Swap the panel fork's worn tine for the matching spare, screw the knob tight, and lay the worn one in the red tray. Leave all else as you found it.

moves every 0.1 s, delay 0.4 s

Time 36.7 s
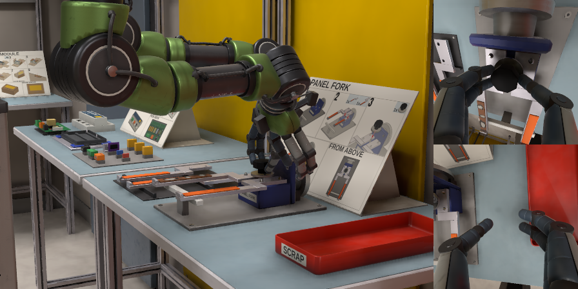C511 R537571579532589534547516413040t500471645i512528647m488528647e456518496 L526583641486597520549525417035t500527644i512475646m488475646e446510612

hold
hold
hold
hold
L500496500499499501500
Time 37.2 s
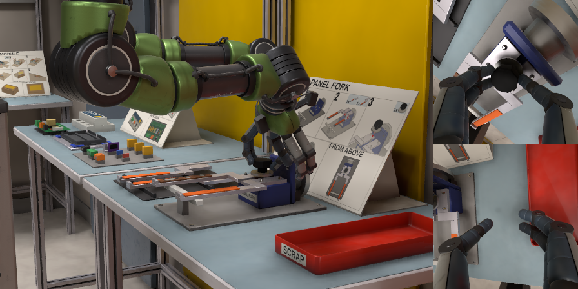C511 R537571579532589534547516413040t500471645i512528647m488528647e456518496 L526582641478597510588524460035t500527644i512475646m488475646e443512611

L500492501498499501500
L497485506
L493481514
L486485528499500500500
L479493541
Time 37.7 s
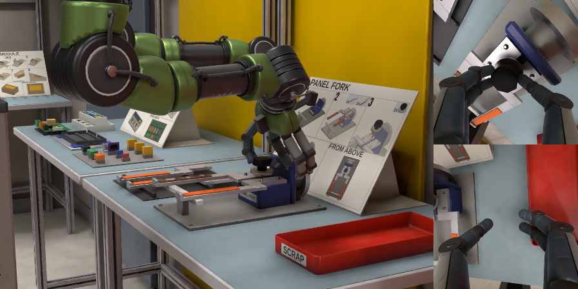C511 R537571579532589534547516413040t500471645i512528647m488528647e456518496 L526581641477597509589525461035t500527644i512475646m488475646e443512611

L474500550
L473504552
L475513548
L479523541
L485537527
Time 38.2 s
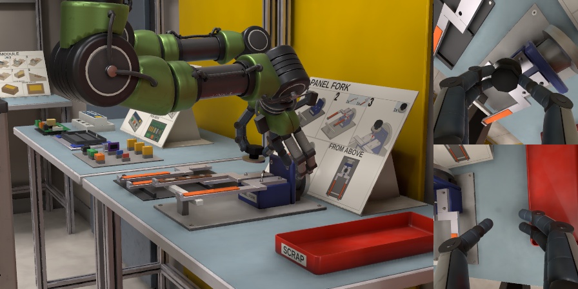C511 R537571579532589534547517413040t500471645i512528647m488528647e456518496 L522576650477597507589524461034t500526644i512475646m488475646e442511614

L492547513
L497546503
L499539499
L499525499
R498500500 L499515499t500480493i500516495m500517494
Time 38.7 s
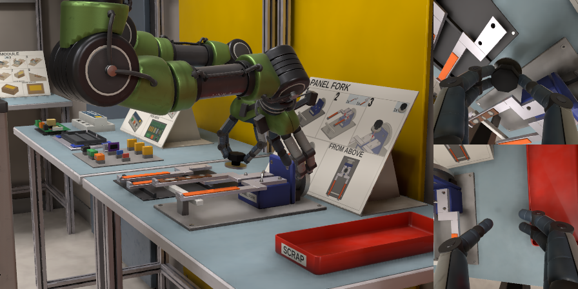C511 R537571579532589534547516413040t500471645i512528647m488528647e456518496 L512587670477597506589524461034t500526644i512475646m488475646e442510622

R495500506499500500500 L499506499t500493499i500505499m500506499
R490501514498500502500 L499502499t500501500i500499500m500499500
R483502528495500504500 Lt500502500i500498500m500498500
R476503541493500506500 L499500499t500503500i500498500m500498500
R471504550492500506500 L499494499t500504500i500497500m500497500
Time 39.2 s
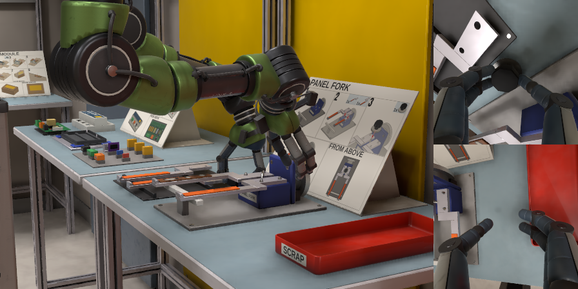C511 R537571580532589534547516413040t500471645i512528647m488528647e456518496 L512601671476597507589524461035t500526644i512475646m488474646e446507626

R468504554492500507500 L499485500t500501501i500501500m500502499
R467504554492500507500 L496471501500502500500t500495500i500505499m500506499
R467504554491500508500 L489463503499505499500t500488498i500510498m500511498
R467504554491500508500 L474469509496514497500t500500501i500499501m500499501
R467504555491500508500 L460482515494522495500i500496501m500496501
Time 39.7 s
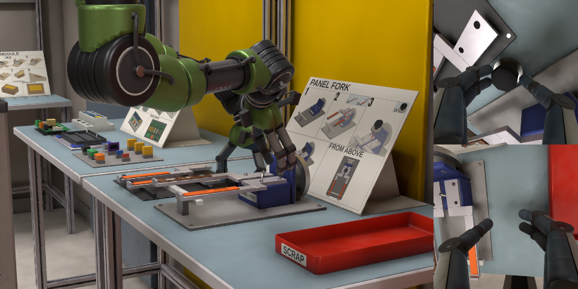C511 R528573595526593525546511412040t500471645i512528647m488528647e463519500 L512600671477597507589524461043t500530644i512471646m488470647e446507626

R467504555492500508500 L451494520493528493500
R468504555492500508500 L448499522494530493500
R468504555492500507500 L448500522495530493500
R469505553491500507500 L449502520495529493500
R472511545493500506500 L457509516496525494500
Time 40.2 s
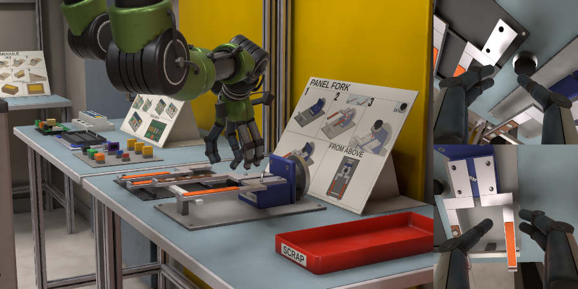C511 R513576620514598511544504410040t500471645i512528647m488528647e473517518 L502589675482598507581518444037t500528645i512473646m488474647e437511623

R478516535495500505500 L467516512498519496500
R487518520497500503500 L481517506499512498500
R494514508 L491513502
R498509499 L497507499
R500503497 L499503498
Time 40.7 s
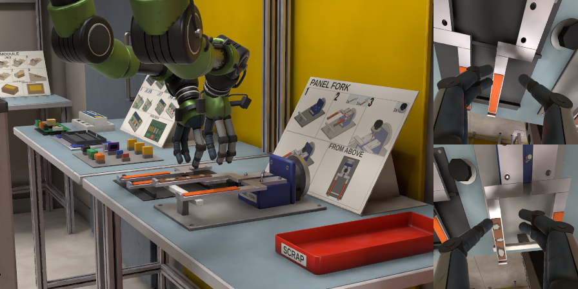C511 R499580643504600498544496410040t500471645i512528647m488528647e479507545 L481591684496600504551505414040t500529646i512472646m488472647e429512626

hold
hold
R499499499
hold
hold
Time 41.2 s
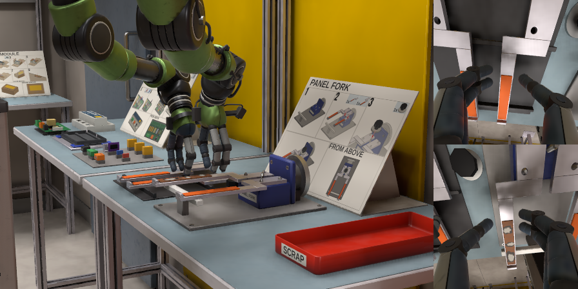C511 R497585646502600496544495410040t500471645i512528647m488528647e480502554 L478596685498600503544504410040t500529646i512472646m488472647e428512629

hold
R499498498 L501498498
hold
hold
hold
R500502497 L499502498
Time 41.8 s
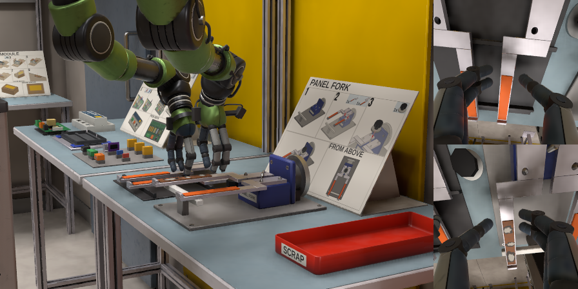C511 R497585647502600496544495410040t500471645i512528647m488528647e480502553 L478596686498600503544504410040t500529646i512472646m488472647e428511629

R501506496 L499506498501500499500
R501511496 L499510498
R500513498 L499512498
R500512498 L500511499
R499509498t500504500i500496500m500496500 L500509499t500496500i500504500m500504500
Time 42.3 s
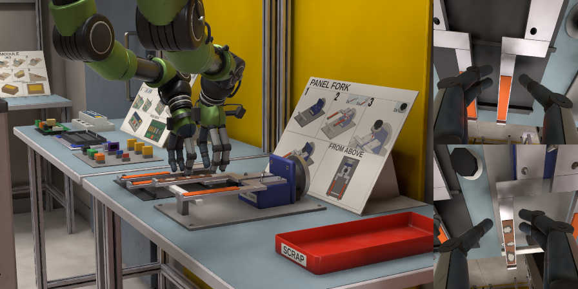C511 R497585646502600496544495410040t500471645i512528647m488528647e480502553 L478596685498600504544504410040t500529646i512472646m488472647e429511629

R499505499t500508500i500492500m500492500 L500506499t500489500i500511500m500511500
R499502499t500504499i500496499m500496499 Lt500496499i500503500m500504499
Rt500502500i500497500m500497500 Lt500498500i500502500m500503500
R500500498t500504500i500495500m500495500 Lt500499500i500501500m500501500
Ri500496500m500496500 Lt500492498i500506499m500506499
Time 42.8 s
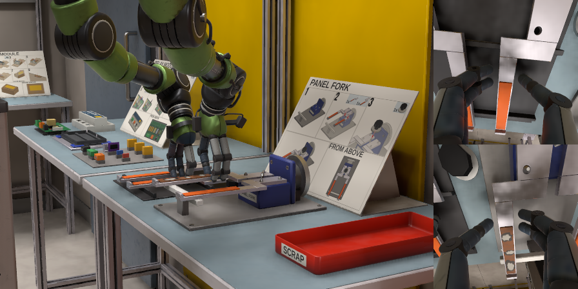C511 R497590646502600496544495410036t500473645i512526647m488526647e481501555 L478601685498600504544504410036t500527646i512474646m488474647e429511630

Rt500504500i500495500m500495500 Lt500497500i500503500m500503500
Rt500503499i500497499m500497499 Lt500498499m500502499
Rt500509496i500493497m500493497 Lt500492497i500505498m500507498
Rt500514494i500489496m500489496 Lt500486494i500510496m500511496
Lt500486494i500511496m500512496
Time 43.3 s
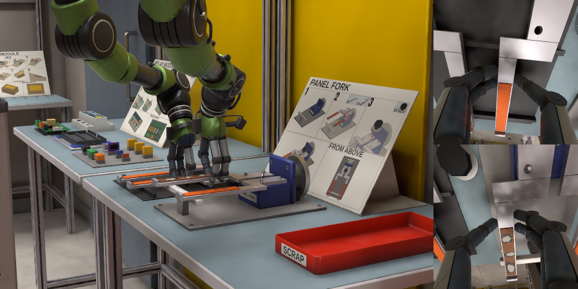C511 R497591646502600496544495410023t500480645i512520647m488520647e481501556 L478602685499600504544504410022t500520645i512480646m488481646e430511631

R499497499t500514495i500488496m500488496 L500497498t500486495
R499495498t500513495 L500494498m500512496
R499493498 L500490498
R500490498 L499486498
R500488498 L499482499
R500486498 L499480499
R499486498 L500481499
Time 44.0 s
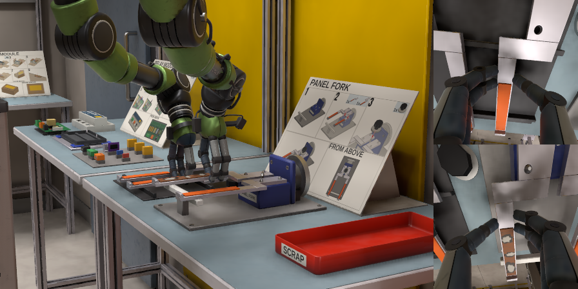C511 R497591646502600496544495410020t500482644i512518646m488518646e481501555 L478601685498600504544505410020t500518644i512481646m488482646e429511630

R499488499 L500484498
R499491499
L499494499
L499497499
hold
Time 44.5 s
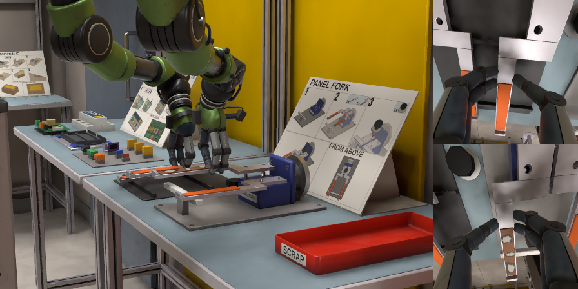C511 R497586646502600496544496410020t500482644i512518646m488518646e480503553 L478594685499600504544505410020t500518644i512481646m488482646e428512628

hold
R497494494
R496490488
R503491474
R513494460
R522498449
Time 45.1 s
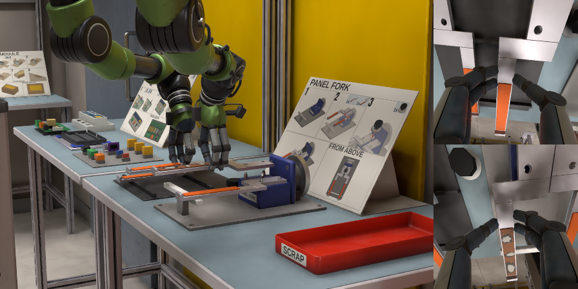C511 R497584646502600496544495410020t500482644i512518646m488518646e480503552 L478592685498600504544505410020t500518644i512481646m488482646e427512627

R526499445
R527499444
R527499444
R527500445
R529500446 L500498498
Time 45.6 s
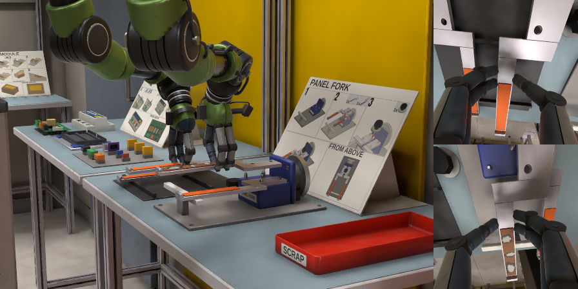C511 R502582631502600496544496410020t500482644i512518646m488518646e478510539 L478592685498600504544504410020t500518644i512481646m488482646e427512627

R532501449 L501495493
R536501451 L503491486
R540503454 L506484475
R544503457500499500500 L509478465
R547504461500499499500 L513476457
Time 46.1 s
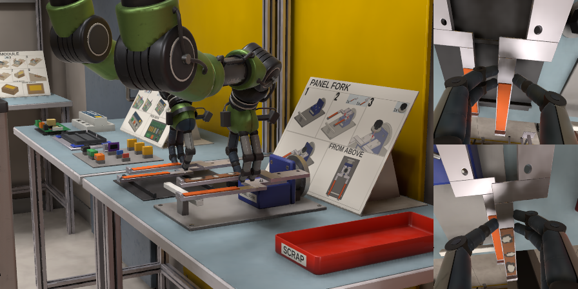C511 R514582607502600497544496410020t500482644i512518646m488518646e476516521 L478592685498600504544505410020t500518644i512481646m488482646e427512627

R549505464 L517479453
R551505467 L520486451
R552506468 L523492451
R552505470500500499500 L525497451
R551506470500500498500 L525499453
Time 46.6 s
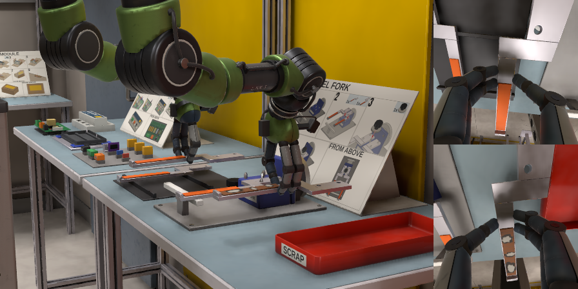C511 R534584588502600497545497411020t500482644i512518646m488518646e477517515 L482585672498600505544505410020t500518644i512481646m488482646e424515618

R550505470 L523503461
R546505472 L519507471
R536503478 L512508484
R524502485 L507506494
R512500492500500499500 L502503499
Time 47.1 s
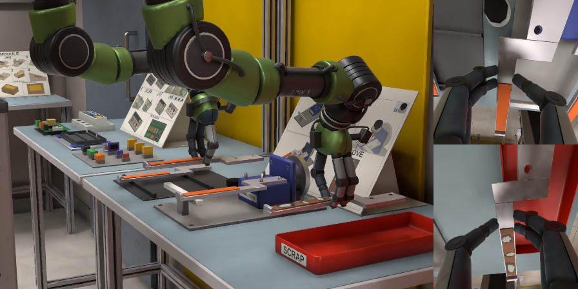C511 R557587575503600498545496411020t500482644i512518646m488518646e489515517 L493583651498600505544505410020t500518644i512481646m488482646e421517608

hold
R500498499
L498499500
hold
hold
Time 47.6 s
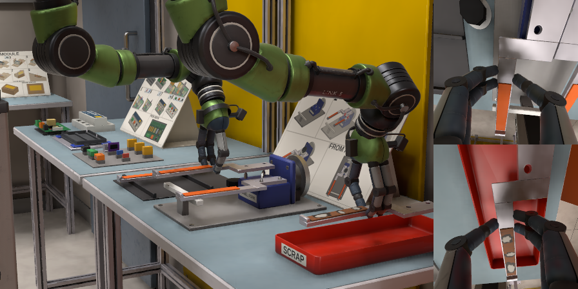C511 R570589567504600498545496411020t500482644i512518646m488518646e499511518 L498586645498600505544505410020t500518644i512481646m488482646e422517607

hold
hold
L499499500
hold
Lt500488496m500513496
hold
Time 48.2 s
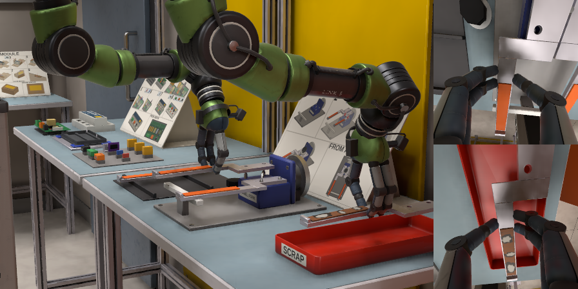C511 R570589567504600498545496411020t500482644i512518646m488518646e499511518 L498586646498600504544505410020t500518644i512481646m488482646e422517607

hold
L499500500499500501500
L498501500498500501500
L498503500
L498505500
L499506499
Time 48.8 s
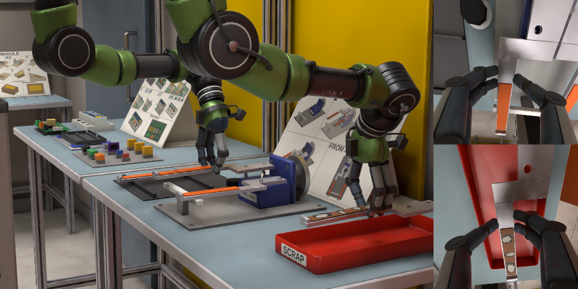C511 R570589567504600498545496411020t500482644i512518646m488518646e499511518 L498586646498600504544505410020t500519645i512482646m488482646e422517607

L499506499
L499506499
L499506500
L499505500
L499503500
